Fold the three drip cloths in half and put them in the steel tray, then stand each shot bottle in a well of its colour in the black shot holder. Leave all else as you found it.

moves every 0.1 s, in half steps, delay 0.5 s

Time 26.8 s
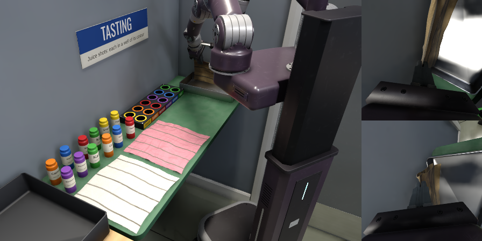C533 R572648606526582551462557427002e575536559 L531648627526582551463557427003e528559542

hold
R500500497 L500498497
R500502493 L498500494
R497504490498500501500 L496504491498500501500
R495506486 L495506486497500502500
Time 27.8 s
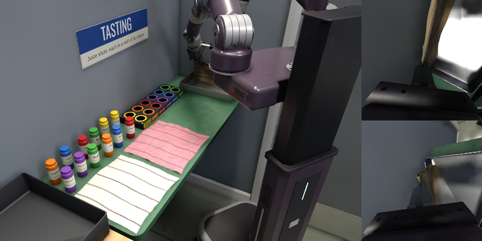C533 R572649604526583550462556427002e575536559 L530649625526583550462556427003e528559542

R490520477494500502500 L490520477494500502500
R492520479494500502500 L490520477494500502500
R492520479494500505500 L490520477494500505500
R493520478494500505500 L492518479494500505500
R493520478492500503500 L492518479495498504500
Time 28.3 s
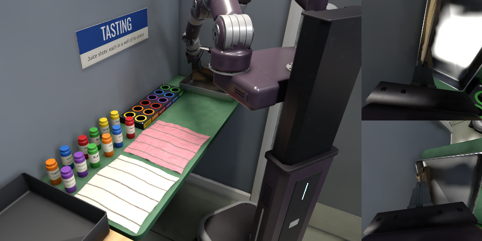C533 R569653599524585546461552424002e573539558 L528653620524585546460552424003e527559541

R492520479492500503500 L490520480494500505500
R492520479492500503500 L490520480492500503500
R492522479492500503500 L492520479492500503500
R492522479494500505500 L490520477494500505500
R493520478494500505500 L492520479494500505500
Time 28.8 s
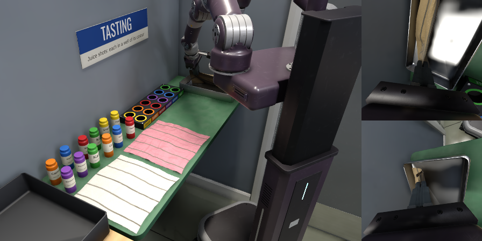C533 R566660593521589541459546421002e571542556 L525659615521589541459546421003e526561541

R493520478491500504500 L492520479492500503500
R493518480492500503500 L490518480492500503500
R493516480492500503500 L491516482494500505500
R494514482492500503500 L494512485494500505500
R496512485495500504500 L496510485495500504500
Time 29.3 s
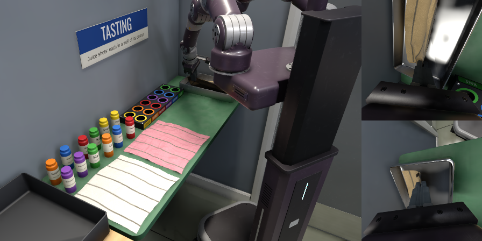C533 R563666588518592535458539418002e569546556 L522666609518592535458539418003e525563542

R500506490497500502500 L497506490
R501502494 L498502494498500501500
R502500496
L500498497
hold
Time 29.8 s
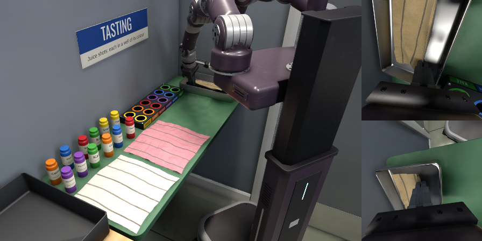C533 R561671583515595529457532416002e567549556 L520671605515595529456532416003e524564543

hold
R503500498500500500517 L502498499500500500517
hold
hold
hold
hold
